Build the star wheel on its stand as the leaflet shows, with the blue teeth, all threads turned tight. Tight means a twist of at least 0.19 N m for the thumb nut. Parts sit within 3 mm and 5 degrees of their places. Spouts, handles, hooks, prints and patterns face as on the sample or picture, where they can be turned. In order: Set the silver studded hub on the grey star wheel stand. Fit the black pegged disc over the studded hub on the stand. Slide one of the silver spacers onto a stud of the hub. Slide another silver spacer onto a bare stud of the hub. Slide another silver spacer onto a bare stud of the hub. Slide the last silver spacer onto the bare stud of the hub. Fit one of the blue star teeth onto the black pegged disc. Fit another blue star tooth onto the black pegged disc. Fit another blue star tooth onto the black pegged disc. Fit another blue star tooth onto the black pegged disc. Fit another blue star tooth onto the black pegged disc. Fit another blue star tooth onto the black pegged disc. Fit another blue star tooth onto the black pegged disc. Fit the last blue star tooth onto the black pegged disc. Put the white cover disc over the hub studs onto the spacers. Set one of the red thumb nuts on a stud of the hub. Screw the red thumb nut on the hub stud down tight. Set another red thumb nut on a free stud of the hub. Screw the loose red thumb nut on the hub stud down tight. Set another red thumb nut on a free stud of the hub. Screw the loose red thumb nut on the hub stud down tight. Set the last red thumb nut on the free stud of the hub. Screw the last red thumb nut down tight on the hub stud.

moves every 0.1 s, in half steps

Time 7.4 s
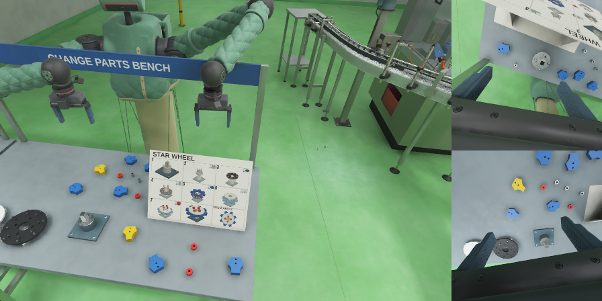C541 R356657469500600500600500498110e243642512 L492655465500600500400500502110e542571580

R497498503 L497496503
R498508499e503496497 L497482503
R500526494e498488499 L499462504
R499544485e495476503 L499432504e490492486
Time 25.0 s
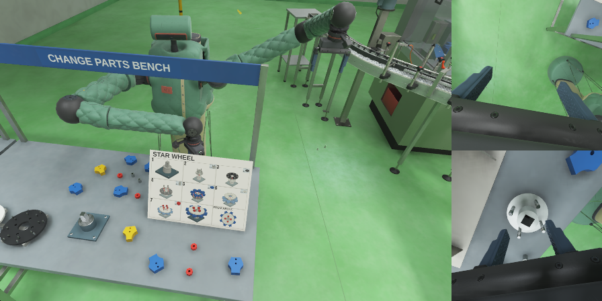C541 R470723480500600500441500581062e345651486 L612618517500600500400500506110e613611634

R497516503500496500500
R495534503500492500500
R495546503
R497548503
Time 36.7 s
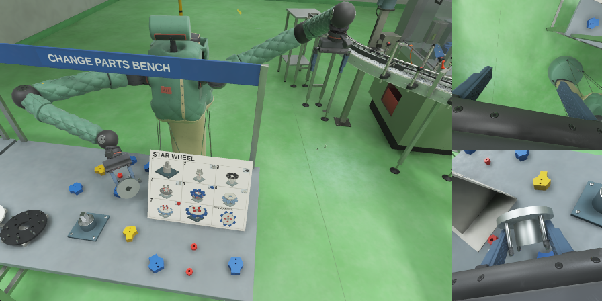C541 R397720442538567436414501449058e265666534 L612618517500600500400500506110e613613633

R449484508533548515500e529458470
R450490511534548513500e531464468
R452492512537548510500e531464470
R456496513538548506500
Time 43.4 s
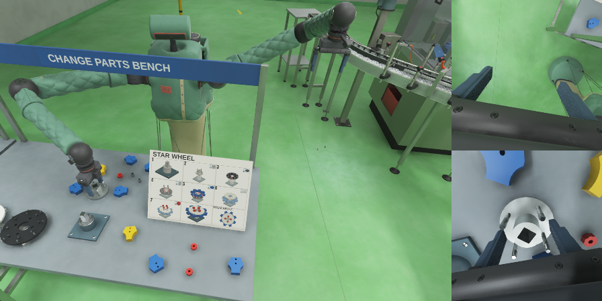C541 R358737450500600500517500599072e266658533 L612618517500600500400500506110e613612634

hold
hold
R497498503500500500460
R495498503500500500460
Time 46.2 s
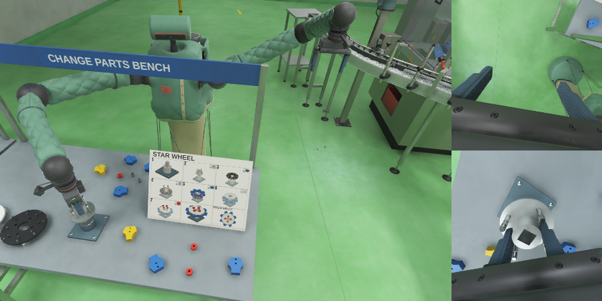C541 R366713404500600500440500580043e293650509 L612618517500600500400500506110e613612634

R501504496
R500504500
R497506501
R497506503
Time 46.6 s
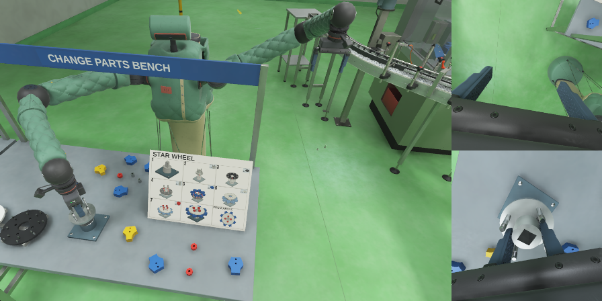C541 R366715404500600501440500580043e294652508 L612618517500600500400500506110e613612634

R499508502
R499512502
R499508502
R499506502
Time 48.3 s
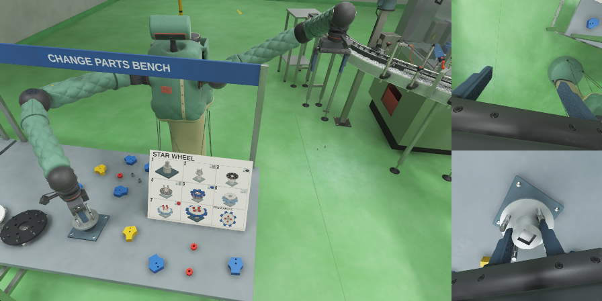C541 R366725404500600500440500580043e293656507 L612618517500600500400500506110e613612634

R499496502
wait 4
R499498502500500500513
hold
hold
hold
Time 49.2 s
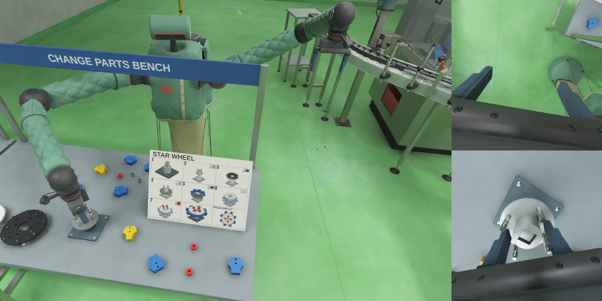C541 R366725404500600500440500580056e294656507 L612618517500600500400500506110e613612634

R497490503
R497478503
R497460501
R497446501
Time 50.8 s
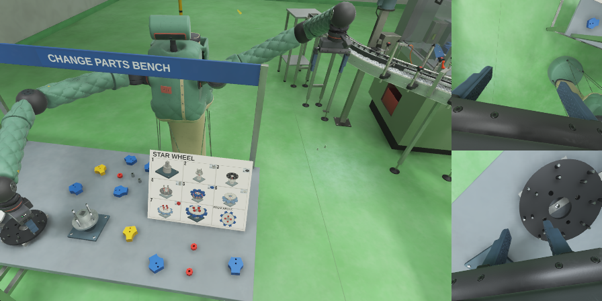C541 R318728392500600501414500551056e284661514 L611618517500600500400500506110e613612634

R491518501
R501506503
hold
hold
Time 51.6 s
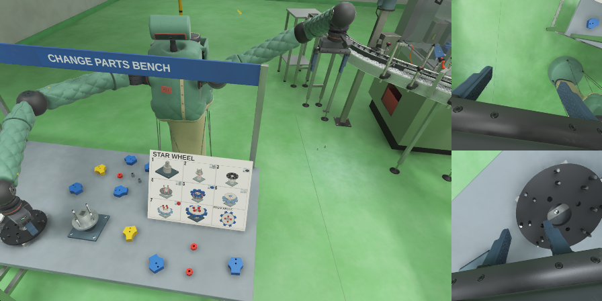C541 R317730392500600500414500551056e284663514 L611618517500600500400500506110e613612634

hold
hold
hold
R499508497500498500478
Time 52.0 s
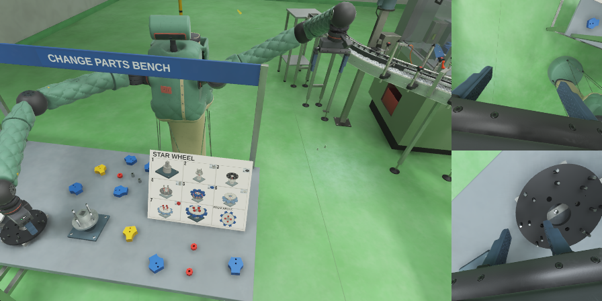C541 R317730392500600500414500551056e284662515 L612618517500600500400500506110e613612634

R498520493
R497530495
R498530499
R499520502
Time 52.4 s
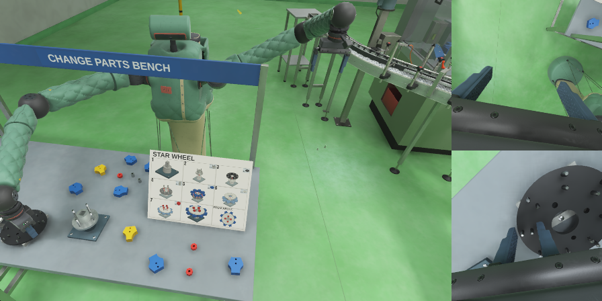C541 R317737391500600501414500550034e285665513 L612618516500600500400500506110e613612634

hold
hold
R497496503
hold
hold
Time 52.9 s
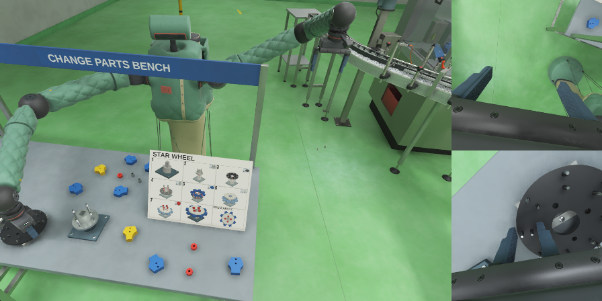C541 R317737391500600500414500550034e285666513 L612618517500600500400500506110e613612634

hold
R499498502500500500466
hold
hold
hold
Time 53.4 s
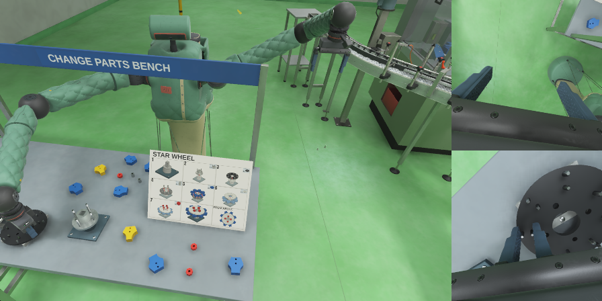C541 R317737391500600500414500550021e285666513 L612618517500600500400500506110e613612634

R497490503
R497476503
R504452501
R516428503
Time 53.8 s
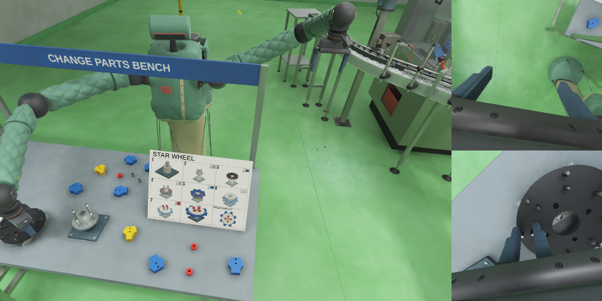C541 R317733391500600500414500550021e285664513 L611618517500600500400500506110e613612634

R536416506
R559422507
R580438507e535472476
R592456507e540476473
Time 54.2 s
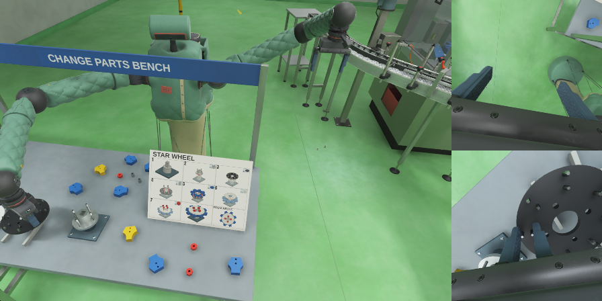C541 R329718392500600500414500550021e287657512 L612618517500600500400500506110e613612634

R596468508
R600474510
R600476510
R600478510
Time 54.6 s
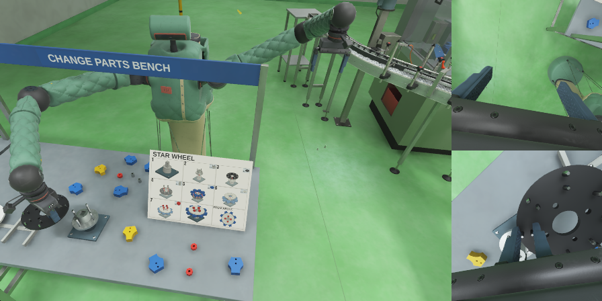C541 R350712393500600500414500550021e294653508 L612618517500600500400500506110e613612634

R602478510
R597482511
R592490509
R582502508e554500469
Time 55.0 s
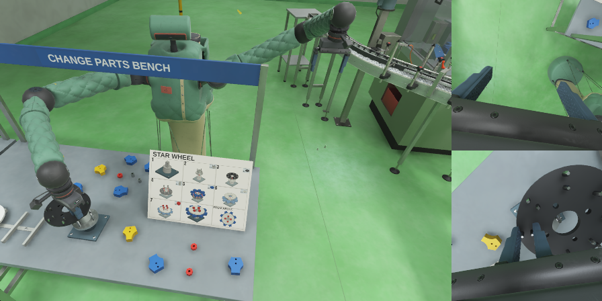C541 R371709395500600500414500550021e303651502 L612618517500600500400500506110e613612634

R559512507
R526516504
R503514503
hold
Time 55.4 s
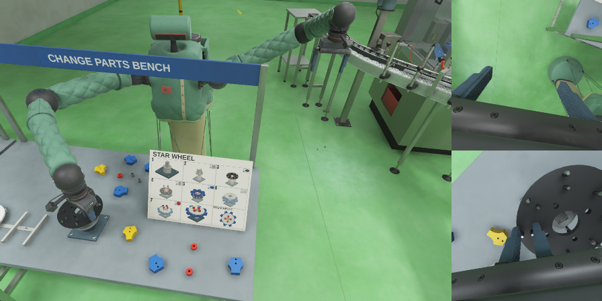C541 R380713395500600500414500550021e307652500 L612618517500600500400500506110e613612634

hold
hold
hold
hold
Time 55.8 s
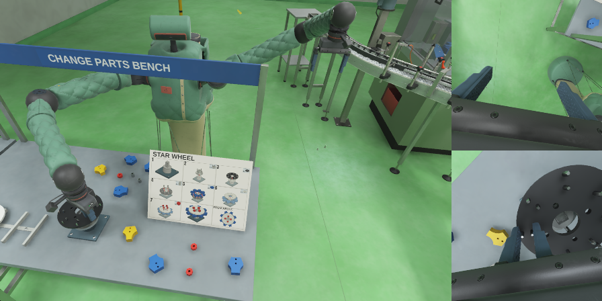C541 R380713395500600500414500550021e307652500 L612618517500600500400500506110e613612634

hold
R496498501
R496500501
R497504501
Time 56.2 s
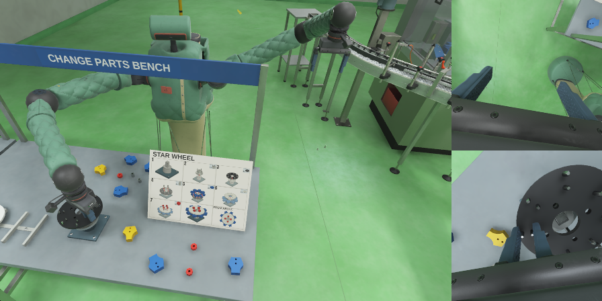C541 R379714395500600500414500550021e307653500 L611618517500600500400500506110e613612634

R499506502
R499508504
R497508503
R497508503
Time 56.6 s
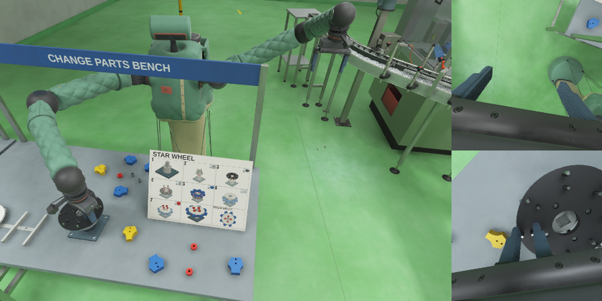C541 R379716395500600500414500550021e307654499 L612618517500600500400500506110e613612634

R497506501
R497506501
R499508504
R499510504
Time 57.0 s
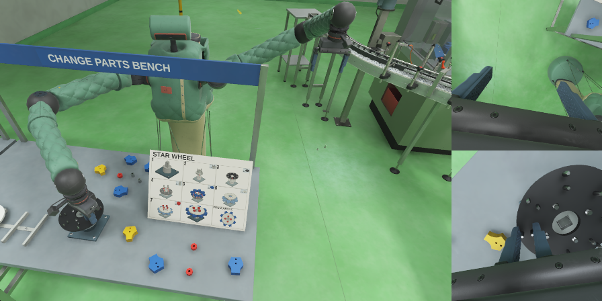C541 R379718395500600501414500550021e307654499 L612618517500600500400500506110e613612634

R497496501
hold
hold
R499496504
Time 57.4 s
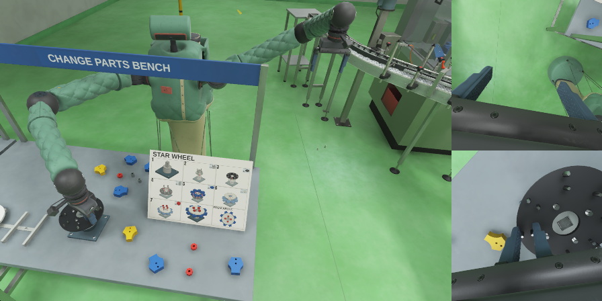C541 R379718395500600500414500550021e307655499 L611618517500600500400500506110e613612634

hold
hold
hold
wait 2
R499500504
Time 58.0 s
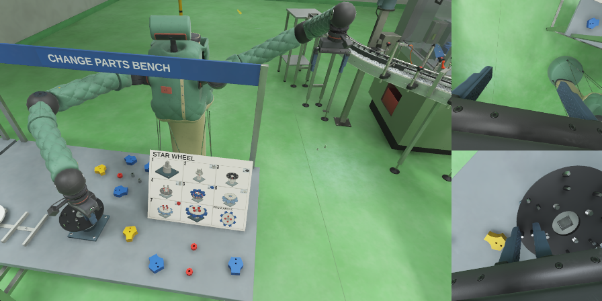C541 R379718395500600500414500550021e307655499 L612618517500600500400500506110e613612634

R497506503
R497510503
R497508501
R499508502
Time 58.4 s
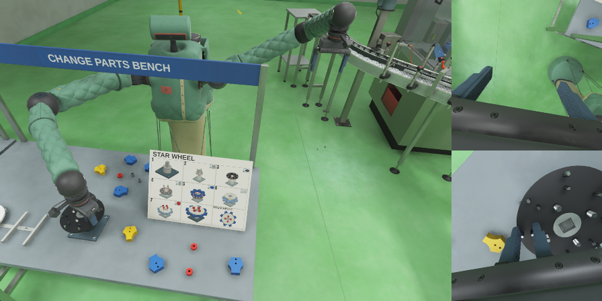C541 R379720395500600500414500550021e307656499 L612618517500600500400500506110e613612634

R499508502
R499508504
R497508503
R497508503
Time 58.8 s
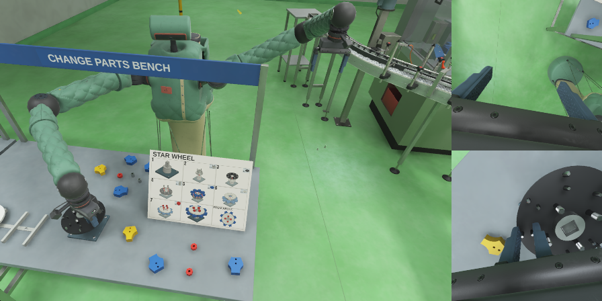C541 R379723395500600500414500550021e307657499 L612618517500600500400500506110e613612634

R497506501
R499506502
R499508502
R499508504
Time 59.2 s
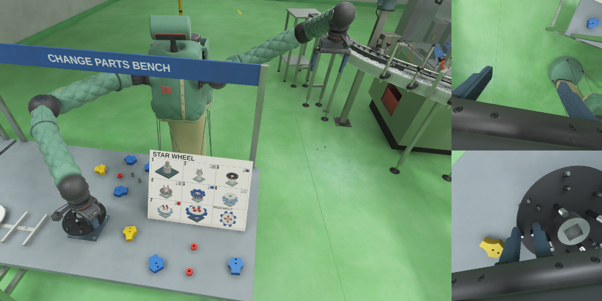C541 R379726395500600500414500550021e307658499 L612618517500600500400500506110e613612634

R497504503
hold
hold
R499498502500500500510
R499498502500500500508
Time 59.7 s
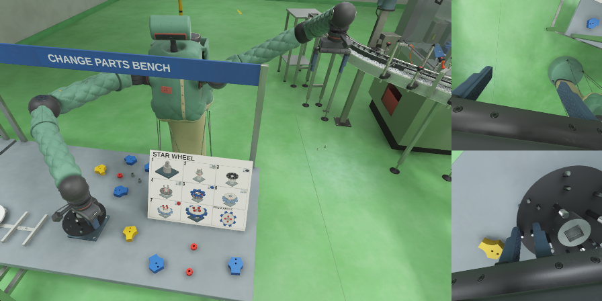C541 R379726395500600500414500550021e307659499 L612618517500600500400500506110e613612634

hold
hold
R497492503
R497476503
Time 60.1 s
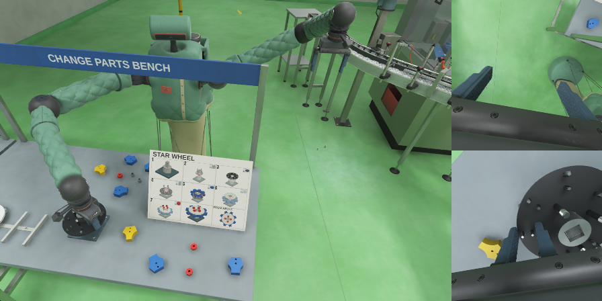C541 R379726395500600501414500550029e307659499 L612618517500600500400500506110e613612634

R497456503
R499440502
R502438513
R512458546500498500500
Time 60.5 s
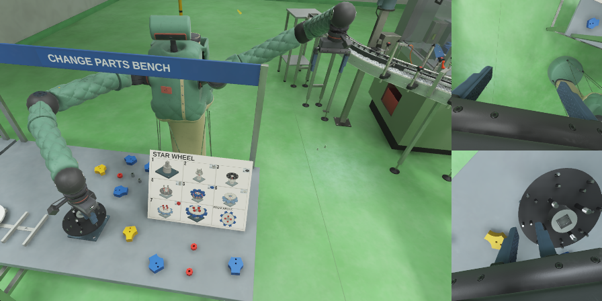C541 R380716396500600500413500550029e306654500 L612618517500600500400500506110e613612634

R523482579500494500500
R527502597500492500500e466498520
R531514605501490498500e465498522
R532524607501490498500
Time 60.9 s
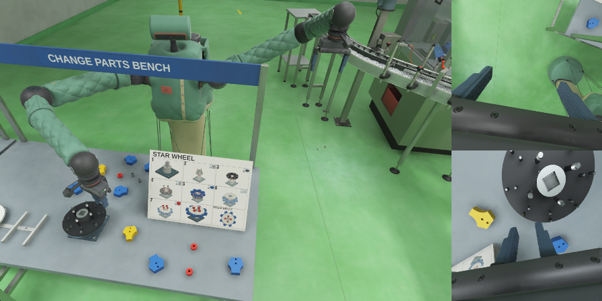C541 R386715414500600500411500545029e297651506 L611618517500600500400500506110e613612634

R531524605500488500500
R533524604500488500500
R534524608502488501500
R531524605503488499500
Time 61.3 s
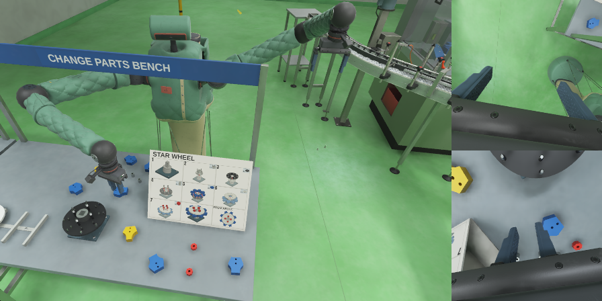C541 R393721436500600499407500538029e291653510 L612618517500600500400500506110e613612634

R530524607501488498500e487510508
R531526605500490500500e492510504
R530530600500492500500e497508501
R526538588503492499500
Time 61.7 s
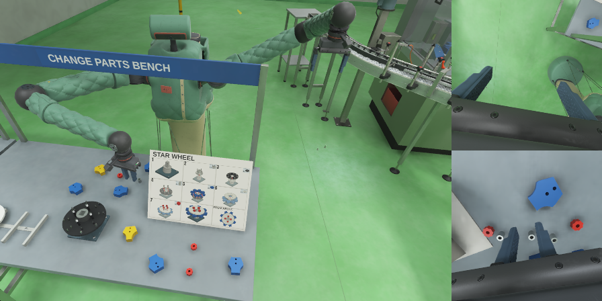C541 R400727458500600499405500531029e287654513 L611618517500600500400500506110e613612634

R519540569503494499500
R511532537
R503522511
hold
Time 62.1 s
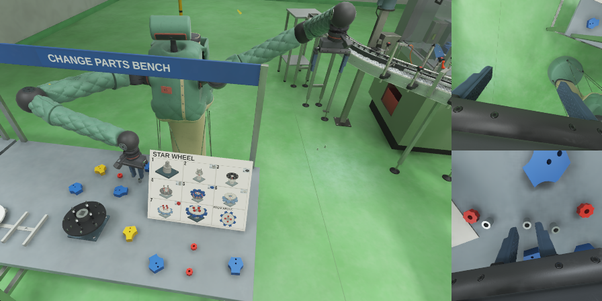C541 R403734467500600500404500528029e287658513 L611618517500600500400500506110e613612633

hold
hold
hold
hold
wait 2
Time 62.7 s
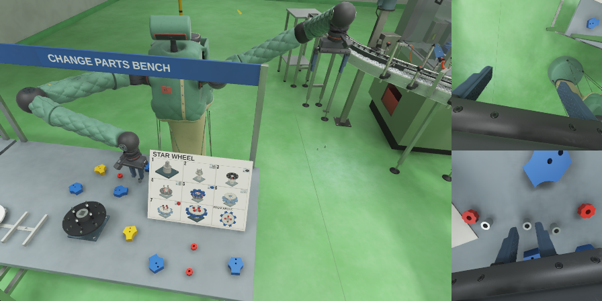C541 R403734467500600500404500528029e287658513 L612618517500600500400500506110e613612633

R497508501
R499520502
R499532504500498500500
R497536501
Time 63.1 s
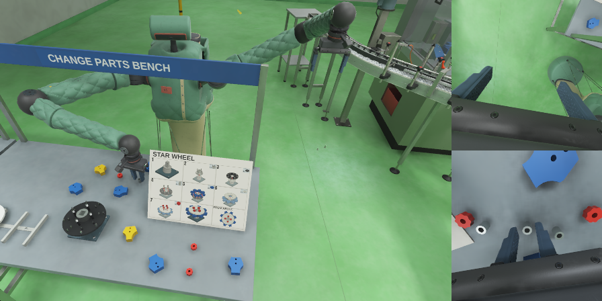C541 R403740467500600500404500527029e287660512 L612618517500600500400500506110e613612633

R497524501
hold
hold
hold
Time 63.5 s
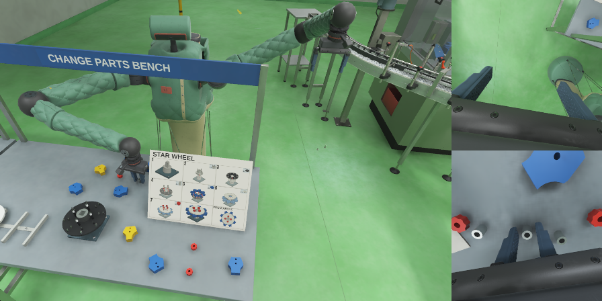C541 R403742467500600500404500527029e287662512 L612618517500600500400500506110e613612634

R497498501498500499471
R497498501
hold
hold
R499490502
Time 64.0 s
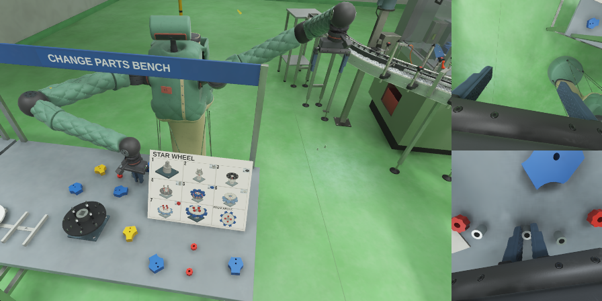C541 R402742467500600500404500527015e287662512 L611618517500600500400500506110e613612633

R499476502
R490462491
R475450468500498500500e501474503
R461444445500496500500
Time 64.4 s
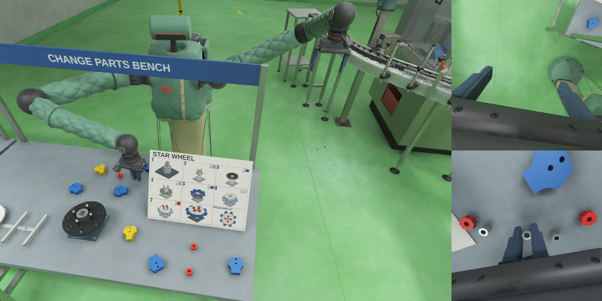C541 R400735464500600500404500527015e286658513 L612618517500600500400500506110e613612634

R455448433500496500500
R450456427500496500500
R449456424500494500500
R447458424500492500500
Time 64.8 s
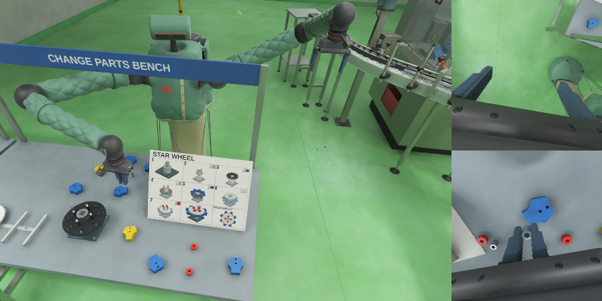C541 R391725448500600500403500523015e284655515 L611618517500600500400500506110e613612634

R447458424497494501500
R448458426497494501500e511486493
R448458426500494500500e516486489
R447460424500494500500e520490485
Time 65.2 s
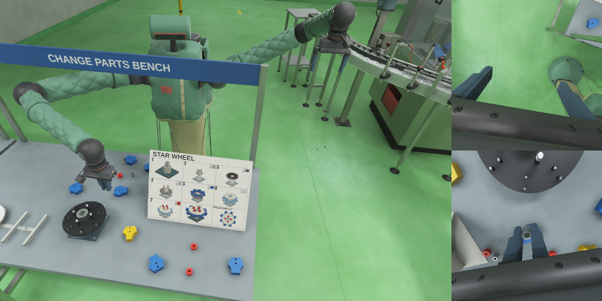C541 R381718434500600500402500519015e285652515 L612618517500600500400500506110e613612634

R446462421498494499500
R448470426497494501500
R454484434
R468498451
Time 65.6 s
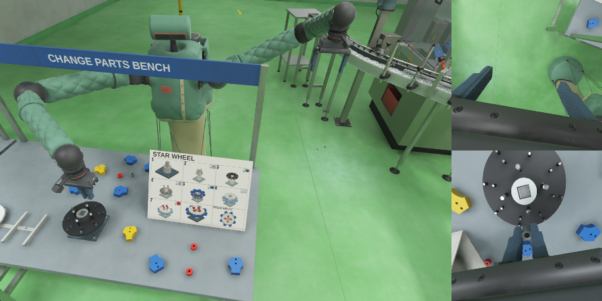C541 R369711415500600500401500515015e288651513 L611618517500600500400500506110e613612634

R483512480498498499500
R494514498
R497506503500500500500
hold
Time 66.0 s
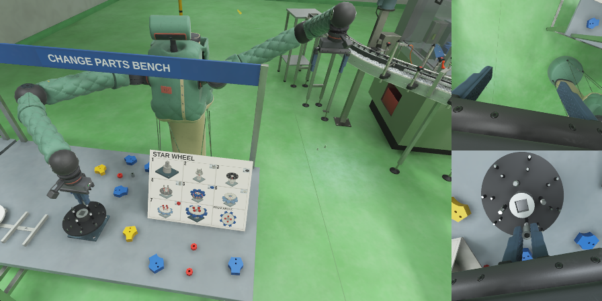C541 R367714412500600500401500514015e288653512 L611618517500600500400500506110e613612634

hold
hold
R499500502
R499502502
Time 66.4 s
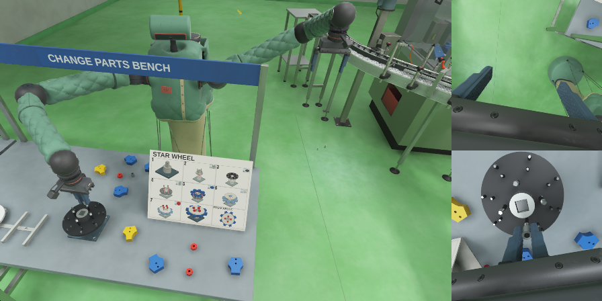C541 R367714412500600500401500514015e288653512 L612618517500600500400500506110e613612634

R499506502
R499508502
R499508502500502500500
R497508503
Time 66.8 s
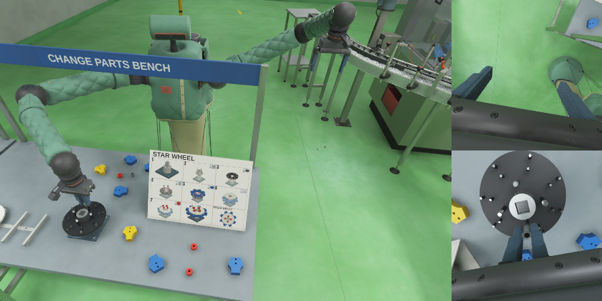C541 R368716412500600500401500515015e288654512 L612618517500600500400500506110e613612634

R497510503
R497510503
R499508502
R499508502
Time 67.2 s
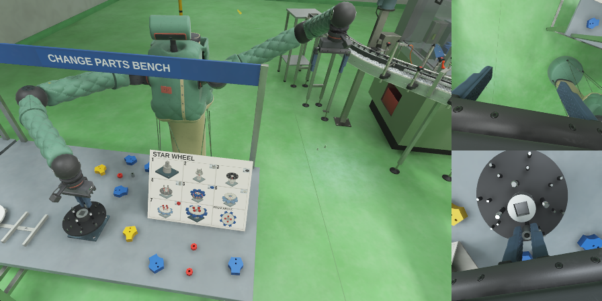C541 R368719412500600500401500515015e288655512 L611618517500600500400500506110e613612634

R497508501
R497508501
R497508501
R499510504
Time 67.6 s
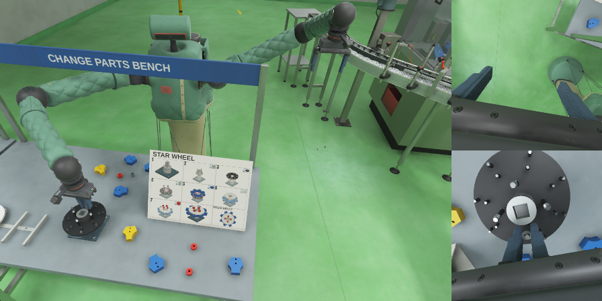C541 R367721412500600500401500515015e288656511 L612618517500600500400500506110e613612634

R499510504
R497508501
R497508501
R499510502
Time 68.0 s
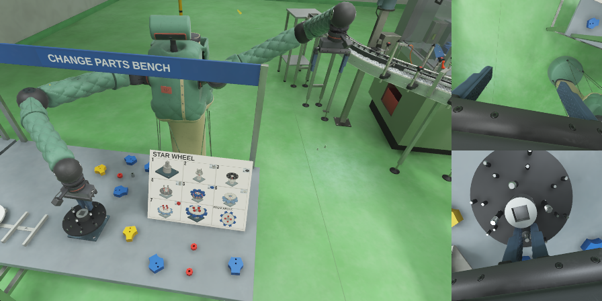C541 R367724412500600500401500515015e288657511 L612618517500600500400500506110e613612634

R499510502
R499506502
Re511500491
R497500503
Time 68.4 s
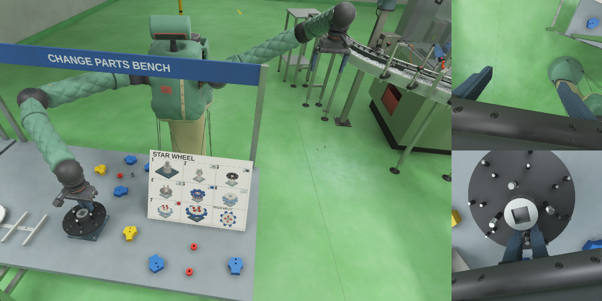C541 R368725412500600500401500515015e288658511 L612618517500600500400500506110e613612634

hold
hold
R497500501500500500515
hold
hold
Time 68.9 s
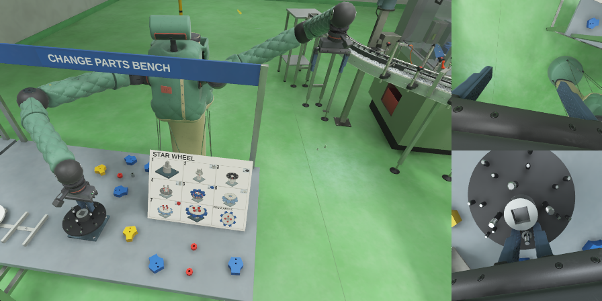C541 R367725412500600500401500515030e288657511 L612618517500600500400500506110e613612634

R499498504
R499488504
R499474504
R497458501
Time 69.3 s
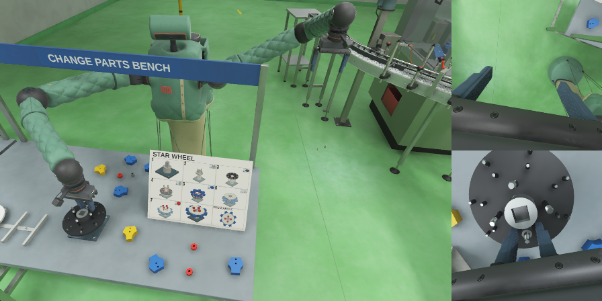C541 R367724412500600500401500515030e288657511 L612618517500600500400500506110e613612634

R497444501
R511444512498498499500
R535464535494494500500
R556490554491490501500
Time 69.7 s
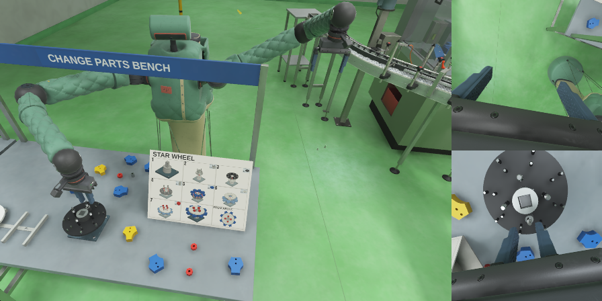C541 R371714415500600498401500513030e288653512 L612618517500600500400500506110e613612634

R567506564489486501500e503496499
R573516566487484500500
R572520568485482501500
R574522569484482499500
